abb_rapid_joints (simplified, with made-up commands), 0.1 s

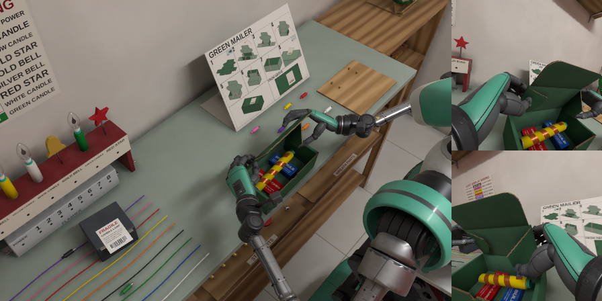R joints 58 56 -80 125 -40 -31 145, 490 6 138, 36 81 -46, 84 -6 54, 61, tips 16 9 124, 21 85 125, 4 85 125, -12 86 121, -28 88 109. L joints -8 56 5 120 128 -21 -22, 487 194 160, 27 -87 -41, -88 -5 -47, 0, tips 17 -47 120, 23 -62 124, 4 -62 123, -13 -61 120, -28 -63 109. Torso joints 220. Base. Camera 9 809 1142, 45 -46 -76, -72 -69 0
T_ROB_R: MoveAbsJ [57.7,56.0,-80.0,124.7,-39.9,-31.3,144.6], v10, fine, tool0;
T_ROB_R: g_MoveTo 61.5;
T_ROB_R: Set_thumb [15.6,8.7,124.3];
T_ROB_R: Set_index [20.9,84.9,125.4];
T_ROB_R: Set_middle [4.1,85.4,125.3];
T_ROB_R: Set_ring [-12.5,85.9,121.4];
T_ROB_R: Set_little [-27.6,87.6,108.9];
T_ROB_L: MoveAbsJ [-8.2,56.3,4.6,119.5,128.3,-21.0,-21.9], v10, fine, tool0;
T_ROB_L: g_MoveTo 0.0;
T_ROB_L: Set_thumb [16.8,-47.1,120.3];
T_ROB_L: Set_index [22.7,-61.6,124.5];
T_ROB_L: Set_middle [4.1,-61.6,123.0];
T_ROB_L: Set_ring [-12.5,-61.3,120.4];
T_ROB_L: Set_little [-27.5,-62.9,109.4];
Set_torso [220.3];
Set_base [0.0,0.0,0.0];

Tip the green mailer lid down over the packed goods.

T_ROB_R: MoveAbsJ [49.3,54.5,-76.3,122.5,-59.9,-31.8,152.9], v400, fine, tool0;
T_ROB_R: g_MoveTo 61.4;
T_ROB_R: Set_thumb [15.9,9.4,124.4];
T_ROB_R: Set_index [20.9,85.1,125.4];
T_ROB_R: Set_middle [4.1,85.5,125.3];
T_ROB_R: Set_ring [-12.5,85.5,121.3];
T_ROB_R: Set_little [-28.0,87.6,109.7];
T_ROB_L: MoveAbsJ [-10.5,47.6,7.5,119.7,127.5,-25.4,-30.6], v400, fine, tool0;
T_ROB_L: Set_thumb [17.1,-63.6,111.8];
T_ROB_L: Set_index [20.5,-42.1,116.4];
T_ROB_L: Set_middle [4.3,-55.9,120.4];
T_ROB_L: Set_ring [-12.5,-59.8,119.8];
T_ROB_L: Set_little [-27.9,-63.5,109.4];
